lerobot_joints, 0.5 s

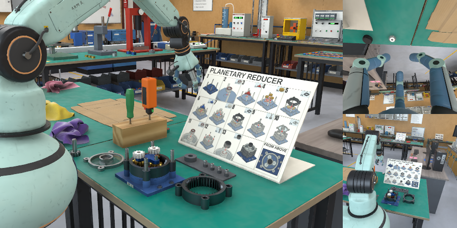R joints -14 51 67 -4 33 -48, 724 175 177, 43 8 -90, 37 89 26, 49, tips 0 -33 146, 28 16 146, -28 16 146. Torso joints 319. Base. Camera -257 -825 452, 63 73 -27, 75 -66 0
{"j1.pos": -14.0, "j2.pos": 50.8, "j3.pos": 66.7, "j4.pos": -4.4, "j5.pos": 32.7, "j6.pos": -47.7, "grip.pos": 35, "thumb_x.pos": 0.0, "thumb_y.pos": -32.7, "thumb_z.pos": 146.4, "index_x.pos": 28.4, "index_y.pos": 16.3, "index_z.pos": 146.1, "middle_x.pos": -28.4, "middle_y.pos": 16.4, "middle_z.pos": 146.2, "t1.pos": 319.2, "forward.pos": 0.0, "left.pos": 0.0, "turn_left.pos": 0.0}

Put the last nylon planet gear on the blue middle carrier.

{"j1.pos": -12.7, "j2.pos": 68.8, "j3.pos": 48.7, "j4.pos": -3.1, "j5.pos": 26.4, "j6.pos": -42.4, "grip.pos": 35, "thumb_x.pos": 0.0, "thumb_y.pos": -32.7, "thumb_z.pos": 146.3, "index_x.pos": 28.4, "index_y.pos": 16.3, "index_z.pos": 146.1, "middle_x.pos": -29.0, "middle_y.pos": 16.2, "middle_z.pos": 145.8, "t1.pos": 319.2, "forward.pos": 0.0, "left.pos": 0.0, "turn_left.pos": 0.0}
